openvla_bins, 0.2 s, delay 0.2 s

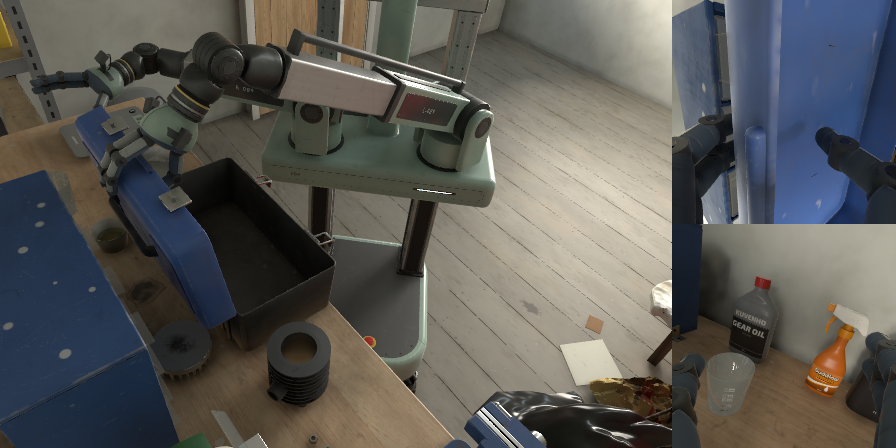R -601 -261 1142, -55 60 -58, -78 -61 11, 126, tips 0 -75 146, 12 74 147, -12 74 147. L -321 -56 817, -60 78 18, 53 22 82, 53, tips 0 35 146, 12 -36 147, -12 -35 147. Camera 1708, 6 -72 -69

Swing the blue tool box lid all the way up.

128 128 128 128 128 128 255 128 128 128 128 128 128 128 128 128 124 131 128 128 127 129 131 128 128 128 128 130 128 128 128 128
